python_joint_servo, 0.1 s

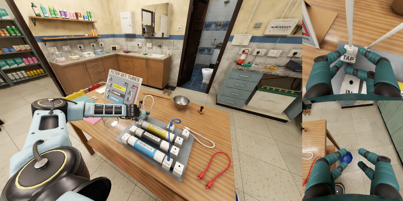R joints 47 62 -10 111 62 -96 114, 539 -379 312, 67 -1 -74, -1 -100 0, 26, tips 18 -21 131, 19 21 131, -19 21 131, -19 -20 131. L joints 83 84 -105 114 -142 48 -17, 527 427 58, 64 20 -74, 33 -95 2, 28, tips 19 22 131, 19 -22 131, -19 -32 131, -19 -10 111. Torso joints 651. Base. Head 37 34. Camera 124 53 570, 66 50 -57, 60 -80 0
right.servo_j([0.821, 1.084, -0.179, 1.942, 1.082, -1.677, 1.985])
right.gripper.move(0.026)
right.move_thumb(0.018, -0.021, 0.131)
right.move_index(0.019, 0.021, 0.131)
right.move_middle(-0.019, 0.021, 0.131)
right.move_ring(-0.019, -0.020, 0.131)
left.servo_j([1.457, 1.469, -1.830, 1.981, -2.483, 0.843, -0.289])
left.gripper.move(0.028)
left.move_thumb(0.019, 0.022, 0.131)
left.move_index(0.019, -0.022, 0.131)
left.move_middle(-0.019, -0.032, 0.131)
left.move_ring(-0.019, -0.010, 0.111)
torso.move(0.651)
base.move(0.000, 0.000, 0.000)
head.move(0.644, 0.601)

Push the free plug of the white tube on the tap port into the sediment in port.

right.move_middle(-0.019, 0.020, 0.131)
right.move_ring(-0.019, -0.021, 0.131)
left.servo_j([1.473, 1.471, -1.802, 2.100, -2.515, 1.037, -0.149])
left.gripper.move(0.024)
left.move_thumb(0.019, 0.020, 0.131)
left.move_index(0.019, -0.020, 0.131)
left.move_middle(-0.019, -0.026, 0.131)
left.move_ring(-0.019, 0.019, 0.131)
head.move(0.642, 0.602)
